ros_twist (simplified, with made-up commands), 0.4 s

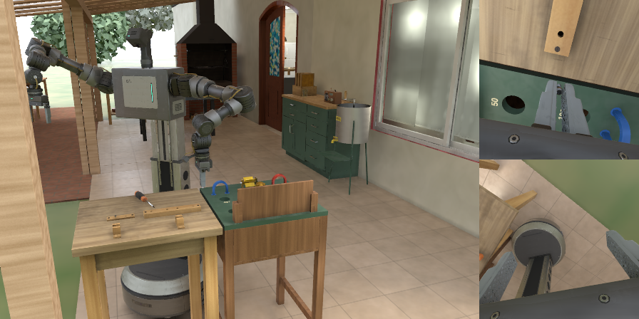R 500 -333 404, 0 0 -100, 0 -100 0, 110. L 347 471 124, 0 0 -100, -77 -64 0, 8. Base. Camera 1910 1307 747, -89 -37 -28, -38 92 -1

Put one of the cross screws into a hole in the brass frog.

right_twist: {linear: {x: 0.000, y: 0.000, z: 0.000}, angular: {x: 0.00, y: 0.00, z: 0.00}}
right_gripper: {position: 0.110}
left_twist: {linear: {x: -0.148, y: 0.187, z: 0.037}, angular: {x: 0.00, y: 0.00, z: 0.00}}
left_gripper: {position: 0.005}
cmd_vel: {linear: {x: 0.000, y: 0.000}, angular: {z: 0.000}}
